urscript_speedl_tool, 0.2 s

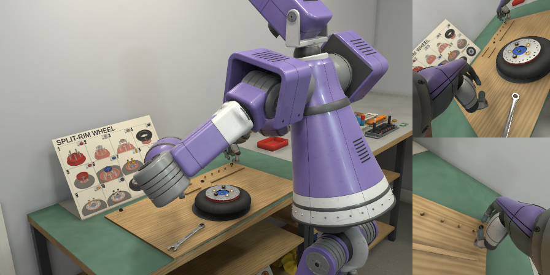R 81 679 1732, 0 100 -1, -54 1 84, 12, tips 18 28 106, 18 66 108, 6 43 74, -10 40 66. L -111 587 1217, 0 100 0, 24 0 -97, 9, tips 17 -30 106, 18 -64 108, 6 -43 74, -10 -40 66. Base. Camera 709, -1 31 95, 100 5 0

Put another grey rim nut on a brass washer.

speedl(in_tool([-0.047, 0.053, 0.011, 0.03, -0.01, 0.13]), a=5) # right
rq_move(223) # right
set_thumb([0.000, 0.000, 0.000]) # right
set_index([0.000, 0.000, 0.000]) # right
set_middle([0.000, 0.000, 0.000]) # right
set_ring([0.000, 0.000, 0.000]) # right
speedl(in_tool([0.000, 0.000, 0.000, 0.00, 0.00, 0.00]), a=5) # left
rq_move(231) # left
set_thumb([0.000, 0.000, 0.000]) # left
set_index([0.000, 0.000, 0.000]) # left
set_middle([0.000, 0.000, 0.000]) # left
set_ring([0.000, 0.000, 0.000]) # left
set_base([0.000, 0.000, 0.00])
